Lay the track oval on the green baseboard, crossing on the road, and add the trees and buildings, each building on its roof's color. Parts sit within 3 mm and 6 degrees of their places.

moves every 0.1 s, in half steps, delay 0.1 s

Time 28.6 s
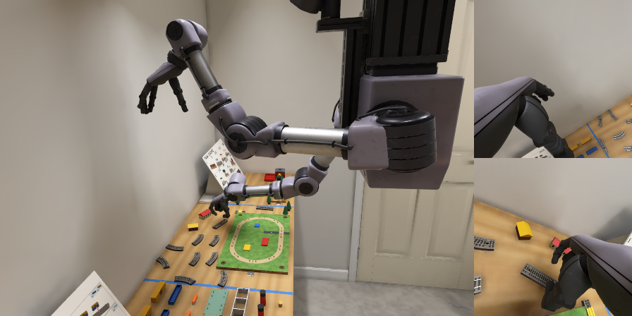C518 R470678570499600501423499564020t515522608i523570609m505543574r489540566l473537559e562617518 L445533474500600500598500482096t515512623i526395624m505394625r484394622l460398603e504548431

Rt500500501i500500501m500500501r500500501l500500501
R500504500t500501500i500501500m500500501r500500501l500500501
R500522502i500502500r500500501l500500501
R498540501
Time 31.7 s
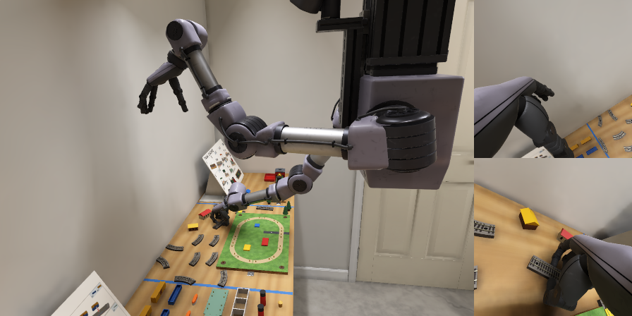C518 R469689571499600501423498564010t515527608i522562609m505543569r489540561l473537555e556614518 L445533474500600500598500482096t515512623i526395624m505394625r484394622l460398603e504548431

Ri500496499m500500497r500501498l500501498
hold
R502500499
R502494499m500501499r500501499l500501499
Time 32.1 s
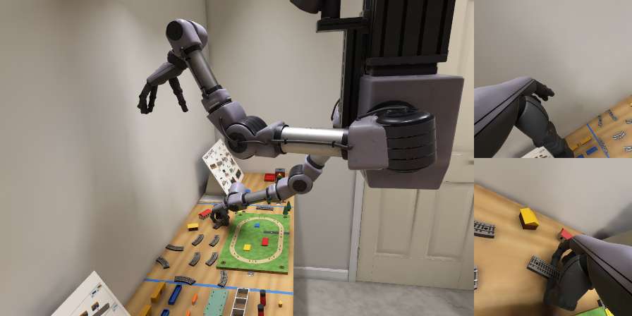C518 R469689571499600501423498564010t515527608i522562609m505544565r488541558l473538553e556614518 L445533474500600500598500482096t515512623i526395624m505394625r484394622l460398603e504548431

R502484499
R506476491500496500500
R520474476500488500500
R534478459500480500500
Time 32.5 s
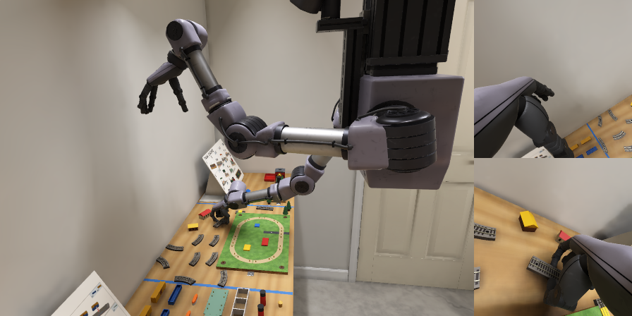C518 R470686570499600501423499563011t515527608i522562610m505544564r488542557l472539552e559615518 L445533474500600500598500482096t515512623i526395624m505394625r484394622l460398603e504548431

R545482447500474500500
R549486440498472500500
R552490436498470500500
R546494443500472500500
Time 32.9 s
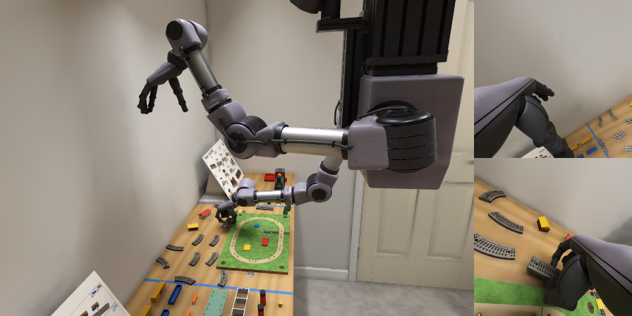C518 R479682559499600501413498549011t515527608i522562610m505544564r488542557l472539552e575623514 L445533474500600500598500482096t515512623i526395624m505394625r484394622l460398603e504548431

R540500450498476500500
R531504462498482500500
R522508476498488500500
R511510486498492500500
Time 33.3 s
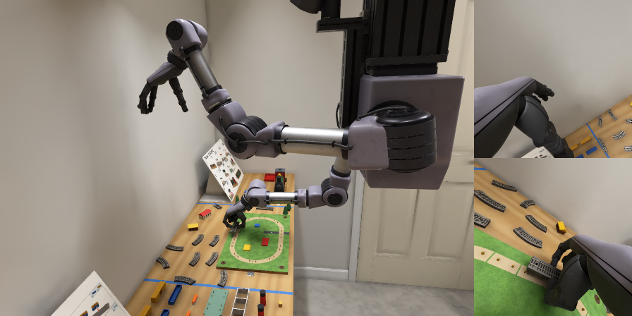C518 R488682548499600501405498532011t515527608i522562610m505544564r488542557l472539552e587626511 L445533474500600500598500482096t515512623i526395624m505394625r484394622l460398603e504548431

hold
hold
hold
R498506501500502500500
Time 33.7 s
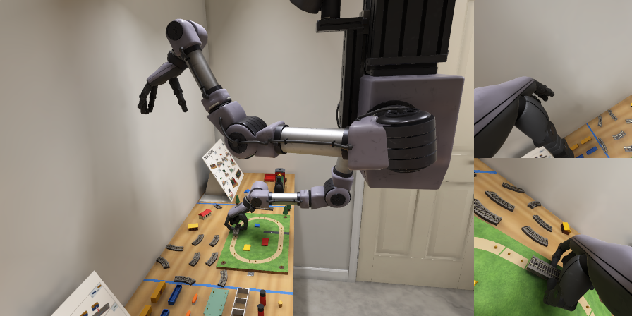C518 R490683546499600500404499529011t515527608i522562610m505544564r488542557l472539552e589626510 L445533474500600500598500482096t515512623i526395624m505394625r484394622l460398603e504548431

R496514501502504500500
R496514501
R500510500500502500500
R500508500
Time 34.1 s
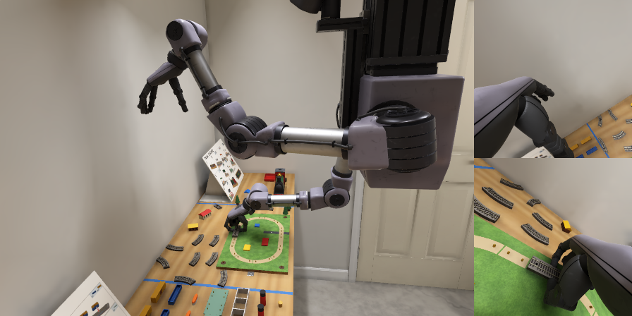C518 R489685546499600501405499530011t515527608i522562610m505544564r488542557l472539552e588626510 L445533474500600500598500482096t515512623i526395624m505394625r484394622l460398603e504548431

R500510500
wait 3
Rt501502500i500498499
R500500500t500500501i500499500
Rt500499500i500501500
hold
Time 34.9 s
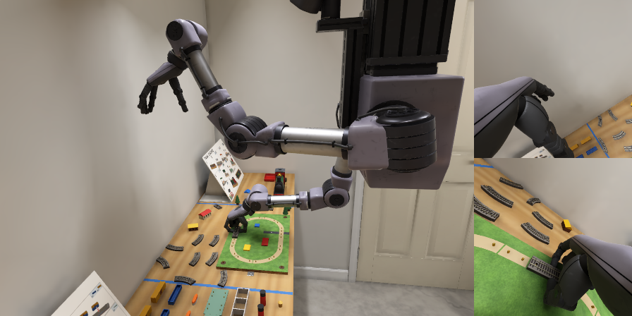C518 R489686546499600501405498531012t515527608i522562610m505544564r488542557l472539552e588626510 L445533474500600500598500482096t515512623i526395624m505394625r484394622l460398603e504548431

Rt500499500i500501500
Rt500498500i500502500
Rt500494500i500506500
R500498500t500492501i501509500m500499505r500499504l500499503
R500490500t501496500i501508500m500500506r500499505l500499505
R503478503500502500500t501500500i500503500m500500506r500499506l500499505
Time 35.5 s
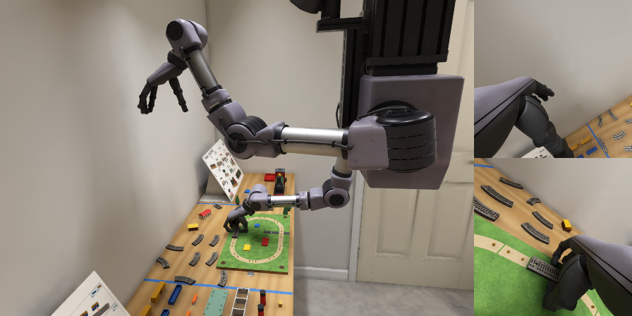C518 R489686546499600501405499531021t515520608i523568610m505544566r488541558l473539553e587626510 L445533474500600500598500482096t515512623i526395624m505394625r484394622l460398603e504548431

R514472520500516500500t500503500m500500505r500499505l500499504
R528470539500534500500t500503500i500499500
R542476557500548500500i500499500m500500502r500500502
R550482569500556500500m500500501l500500501
